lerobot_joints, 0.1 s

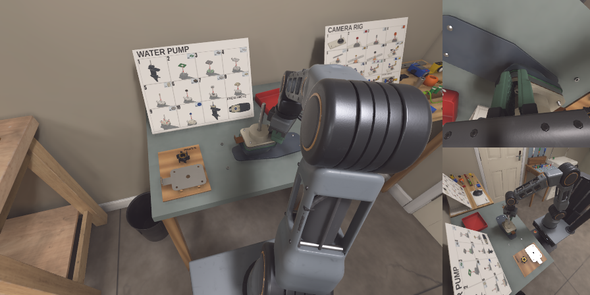R joints 23 11 110 3 59 -66, 434 -150 99, 2 3 -100, -66 75 1, 9. Torso joints 424. Base. Head -14 49. Camera 16 147 590, 64 -16 -75, -25 -97 0
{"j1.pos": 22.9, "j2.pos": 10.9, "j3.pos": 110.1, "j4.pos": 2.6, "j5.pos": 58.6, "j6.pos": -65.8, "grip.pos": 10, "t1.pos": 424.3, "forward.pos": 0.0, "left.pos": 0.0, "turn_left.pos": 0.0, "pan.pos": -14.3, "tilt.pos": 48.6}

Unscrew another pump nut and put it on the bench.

{"j1.pos": 22.9, "j2.pos": 12.4, "j3.pos": 108.2, "j4.pos": 2.4, "j5.pos": 59.2, "j6.pos": -96.2, "grip.pos": 0, "t1.pos": 424.4, "forward.pos": 0.0, "left.pos": 0.0, "turn_left.pos": 0.0, "pan.pos": -14.3, "tilt.pos": 48.6}
